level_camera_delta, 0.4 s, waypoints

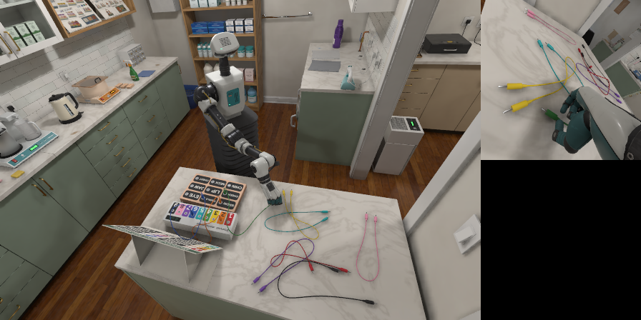R 88 1006 742, 0 100 0, 54 0 -84, 5, tips 17 32 107, 18 62 108, 6 43 74, -10 40 66, -21 39 60. Base. Camera 1898, -6 68 73, 100 9 0

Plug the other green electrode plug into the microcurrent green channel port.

R500522501500500500500t500500500i500500500m500500500r500500500l500500500 B500500500
